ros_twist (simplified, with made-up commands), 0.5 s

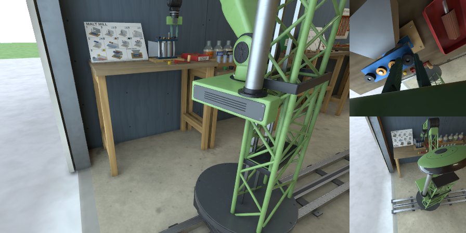R 863 -245 967, 0 0 -100, -48 -88 0, 27. Base. Camera -367 773 1018, 70 -59 -40, -64 -77 1

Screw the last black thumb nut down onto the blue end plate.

twist: {linear: {x: 0.000, y: 0.000, z: 0.000}, angular: {x: 0.00, y: 0.00, z: -1.54}}
gripper: {position: 0.000}
cmd_vel: {linear: {x: 0.000, y: 0.000}, angular: {z: 0.000}}
